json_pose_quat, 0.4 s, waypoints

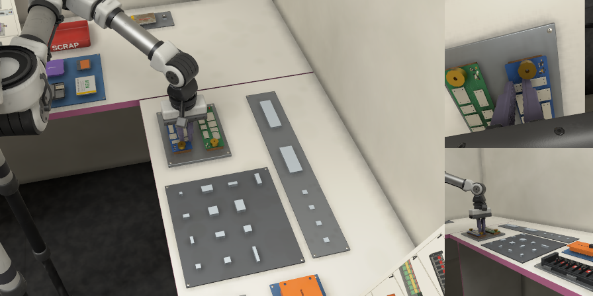R 599 95 32, -1 0 -100, -100 8 1, 11. Base. Camera 389 -861 1018, 21 65 -73, 95 -31 0
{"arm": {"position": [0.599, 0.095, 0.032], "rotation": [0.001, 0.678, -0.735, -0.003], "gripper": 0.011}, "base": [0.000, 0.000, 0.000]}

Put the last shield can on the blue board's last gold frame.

{"arm": {"position": [0.599, 0.095, 0.029], "rotation": [-0.001, 0.678, -0.735, 0.000], "gripper": 0.026}}
